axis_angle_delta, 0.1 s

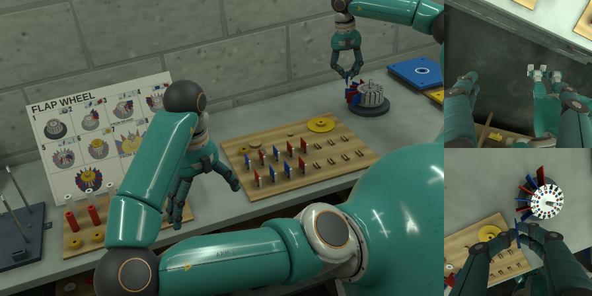R 559 -383 151, -6 -6 -100, -64 -76 8, 0, tips 0 -9 145, 12 6 146, -12 7 146. L 311 319 208, 0 0 -100, 0 -100 0, 126, tips 0 75 145, 12 -74 147, -12 -74 147. Base. Camera -270 594 777, 71 -41 -57, -57 -81 -13

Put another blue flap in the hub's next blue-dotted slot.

right position: 1.1 -6.7 -0.1; rotation: -0.15 -0.03 -0.99 4.6; thumb: 0.0 0.9 -0.5; index: 0.0 -0.9 -0.4; middle: 0.0 -0.6 -0.3
left position: 0.0 0.0 0.0
base: 0.0 0.0 0.0
